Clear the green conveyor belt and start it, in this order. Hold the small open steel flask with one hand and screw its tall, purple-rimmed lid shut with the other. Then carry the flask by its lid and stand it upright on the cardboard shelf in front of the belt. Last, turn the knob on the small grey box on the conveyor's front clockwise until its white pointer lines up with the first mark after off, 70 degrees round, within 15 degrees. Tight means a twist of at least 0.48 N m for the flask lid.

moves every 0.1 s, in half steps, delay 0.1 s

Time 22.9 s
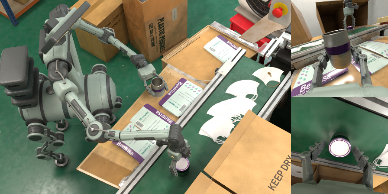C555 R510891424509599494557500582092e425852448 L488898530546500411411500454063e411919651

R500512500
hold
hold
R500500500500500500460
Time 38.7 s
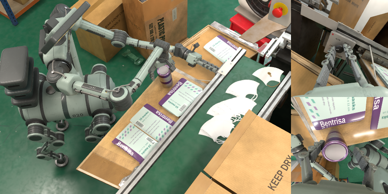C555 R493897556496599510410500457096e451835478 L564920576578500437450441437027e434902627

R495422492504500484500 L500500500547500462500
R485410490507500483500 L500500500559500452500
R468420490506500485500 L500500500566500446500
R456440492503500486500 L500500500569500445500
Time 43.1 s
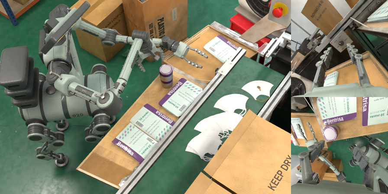C555 R483871552515598515411520458096e440826466 L547917590578500437447554434050e416917645

hold
hold
hold
hold
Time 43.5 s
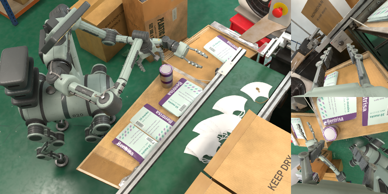C555 R483871552515598515411520458096e440826466 L547917590578500437447554434050e416917645

hold
hold
hold
hold
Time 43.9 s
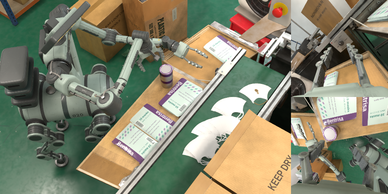C555 R483871552515598515411520458096e440826466 L547917590578500437447554434050e416917645

hold
hold
hold
hold
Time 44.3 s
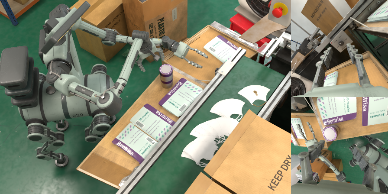C555 R483871552515598515411520458096e440826466 L547917590578500437447554434050e416917645

hold
hold
hold
hold
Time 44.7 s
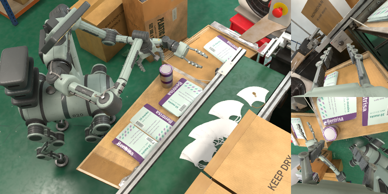C555 R483871552515598515411520458096e440826466 L547917590578500437447554434050e416917645

hold
hold
hold
hold
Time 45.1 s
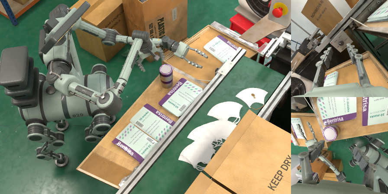C555 R483871552515598515411520458096e440826466 L547917590578500437447554434050e416917645

hold
hold
hold
hold
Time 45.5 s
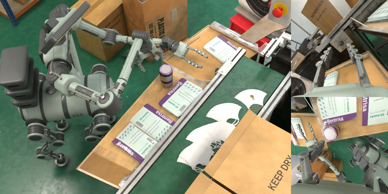C555 R483871552515598515411520458096e440826466 L547917590578500437447554434050e416917645

hold
hold
hold
hold
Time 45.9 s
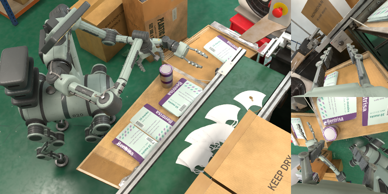C555 R483871552515598515411520458096e440826466 L547917590578500437447554434050e416917645

hold
hold
hold
hold
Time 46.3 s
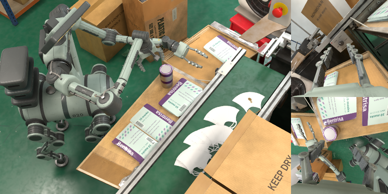C555 R483871552515598515411520458096e440826466 L547917590578500437447554434050e416917645

hold
hold
hold
hold
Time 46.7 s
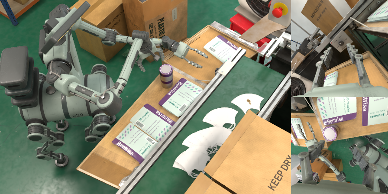C555 R483871552515598515411520458096e440826466 L547917590578500437447554434050e416917645

hold
hold
hold
hold
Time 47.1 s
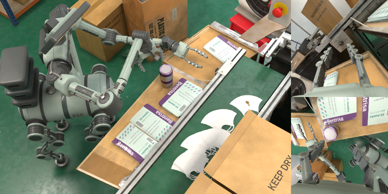C555 R483871552515598515411520458096e440826466 L547917590578500437447554434050e416917645

hold
hold
hold
hold
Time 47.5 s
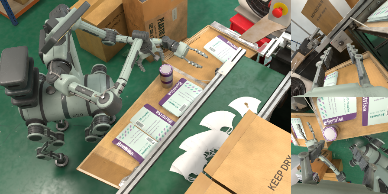C555 R483871552515598515411520458096e440826466 L547917590578500437447554434050e416917645

hold
hold
hold
hold
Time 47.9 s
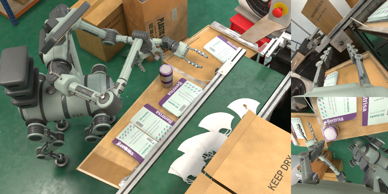C555 R483871552515598515411520458096e440826466 L547917590578500437447554434050e416917645

hold
hold
hold
hold
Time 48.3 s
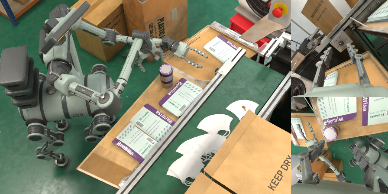C555 R483871552515598515411520458096e440826466 L547917590578500437447554434050e416917645

hold
hold
hold
hold
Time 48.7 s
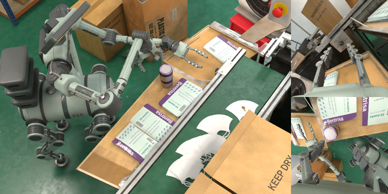C555 R483871552515598515411520458096e440826466 L547917590578500437447554434050e416917645

done
